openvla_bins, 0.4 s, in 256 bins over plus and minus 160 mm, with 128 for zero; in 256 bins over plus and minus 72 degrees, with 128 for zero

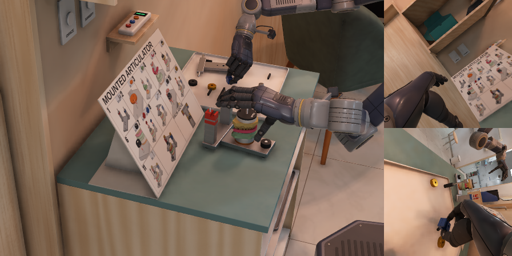R 125 -158 2051, -52 77 37, 25 54 -80, 8, tips 15 30 124, 16 61 125, 7 44 65, -10 41 58, -21 40 52. L 111 -23 1432, -64 45 62, 66 74 15, 96, tips 15 12 123, 21 -106 124, 4 -106 125, -13 -107 122, -28 -104 102. Base. Camera 1054, 3 -83 -56

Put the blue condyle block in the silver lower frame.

126 96 70 128 147 138 0 128 128 128 128 128 128 128 128 127 127 129 127 128 129 127 128 128 128 128 128 128 255 128 128 128 128 128 128 128 128 128 128 128 128 128 128 128 128 128 128
